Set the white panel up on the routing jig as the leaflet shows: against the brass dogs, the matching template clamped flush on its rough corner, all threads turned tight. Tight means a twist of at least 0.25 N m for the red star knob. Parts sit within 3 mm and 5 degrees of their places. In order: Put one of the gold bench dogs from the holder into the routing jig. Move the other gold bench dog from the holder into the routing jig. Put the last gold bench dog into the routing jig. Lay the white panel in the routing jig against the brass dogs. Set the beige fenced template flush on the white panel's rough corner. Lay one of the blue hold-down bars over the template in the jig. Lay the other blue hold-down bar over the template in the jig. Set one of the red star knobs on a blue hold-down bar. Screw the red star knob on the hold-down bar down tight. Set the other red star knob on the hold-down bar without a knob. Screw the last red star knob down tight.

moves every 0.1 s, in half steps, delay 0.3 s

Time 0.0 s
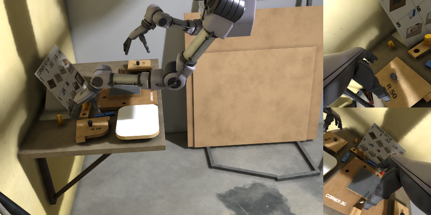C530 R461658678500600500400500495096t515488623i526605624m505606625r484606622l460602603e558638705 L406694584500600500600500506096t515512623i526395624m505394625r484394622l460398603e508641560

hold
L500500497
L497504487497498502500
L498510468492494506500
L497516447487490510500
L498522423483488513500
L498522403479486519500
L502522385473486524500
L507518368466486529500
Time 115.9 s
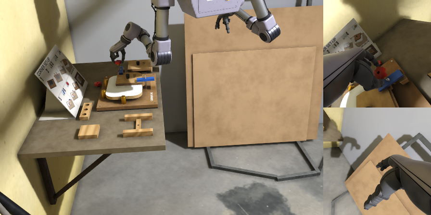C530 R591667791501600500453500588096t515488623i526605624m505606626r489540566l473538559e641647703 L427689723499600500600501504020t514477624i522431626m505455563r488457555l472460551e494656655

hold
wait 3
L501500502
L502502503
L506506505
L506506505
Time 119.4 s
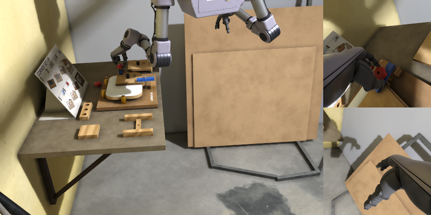C530 R591667791501600501453500588096t515488623i526605624m505606626r489540566l473538559e641647703 L429696725500600500593500464023t515480624i523429626m505455563r488457555l472460551e493655646

Lt500505500i500494500m500501503r500501503l500501502
Lt500504500i500496500m500501506r500503506l500502505
Lt500501500m500500506r500503506l500502506
L504500502m500500506r500501506l500501505
L522498506m500500505r500500505l500500503
L541498511m500501504l500500502
L554498504
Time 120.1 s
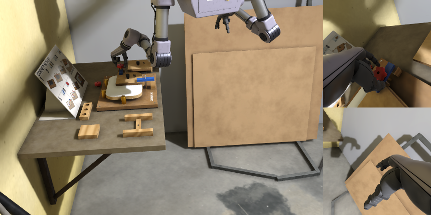C530 R591667791501600501453500588096t515488623i526605624m505606626r489540566l473538559e641647703 L429696725500600500593500464029t515484624i523424626m505456569r489460562l473462556e493655646

L556500487l500500501
L542502462i499506499m500500501
L520502444
L485502438i499506499
L458502452
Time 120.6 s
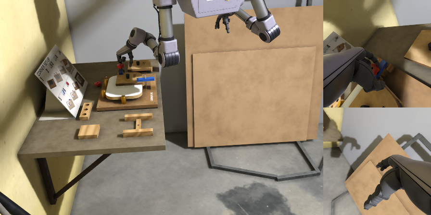C530 R591667791501600501453500589096t515488623i526605624m505606626r489540566l473538559e641647703 L440695725500600500593500464031t515484624i524419626m505457574r489460566l473462559e507655646

L443502486500500500500i500496501
L445502515i500493501
L464500538i501489502
L485500555i501488502
L514498560i501489501
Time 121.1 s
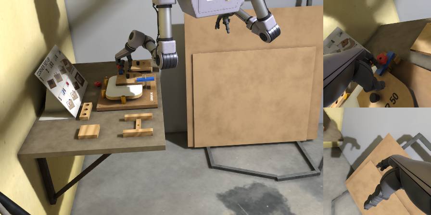C530 R591668790501600500453500588096t515488623i526605624m505606626r489540566l473538559e641647703 L433695715499600500593500463023t515483624i522434624m505457574r489460566l473462559e495654636

L537502547
L549502515
L550502489i499504500
L539502465i499505500
L520502447i499508500
